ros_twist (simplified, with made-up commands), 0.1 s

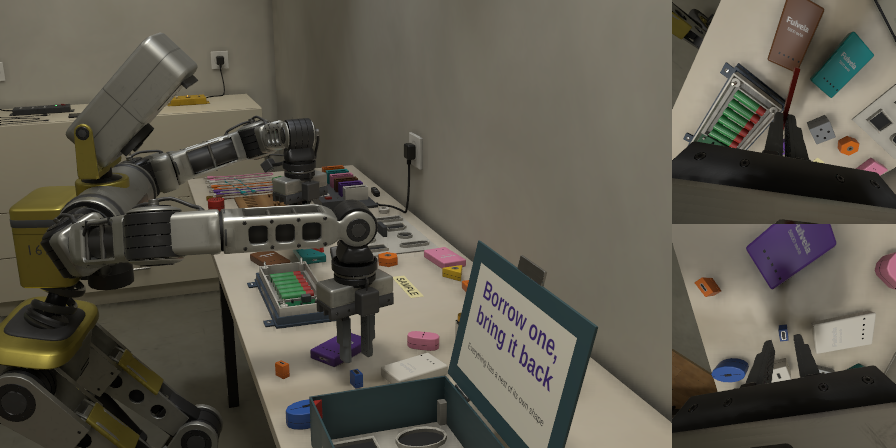R 529 -397 860, 0 0 -100, 86 51 0, 28. L 424 85 901, 0 0 -100, 75 66 0, 5. Base. Camera 516 -1533 1430, -1 95 -30, 100 0 -3

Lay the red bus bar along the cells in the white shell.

right_twist: {linear: {x: 0.000, y: 0.000, z: 0.000}, angular: {x: 0.00, y: 0.00, z: 0.00}}
right_gripper: {position: 0.028}
left_twist: {linear: {x: 0.053, y: -0.286, z: 0.000}, angular: {x: -0.04, y: 0.00, z: -1.34}}
left_gripper: {position: 0.000}
cmd_vel: {linear: {x: 0.000, y: 0.000}, angular: {z: 0.00}}
